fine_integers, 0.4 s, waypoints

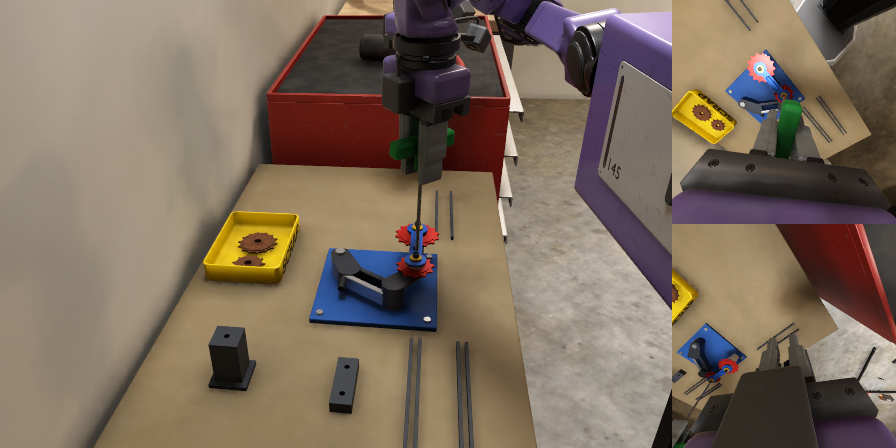R 333 -349 186, 0 0 -100, -61 -79 0, 17. L 366 -49 195, 0 0 -100, -48 88 0, 21. Base. Camera 479 593 506, -2 -86 -51, -100 4 -3
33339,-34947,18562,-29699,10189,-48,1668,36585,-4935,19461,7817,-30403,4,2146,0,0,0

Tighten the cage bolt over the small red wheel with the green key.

33355,-34985,18556,-29696,10188,-48,1668,36666,-5014,19491,19334,-24733,9,0,-17,0,-2
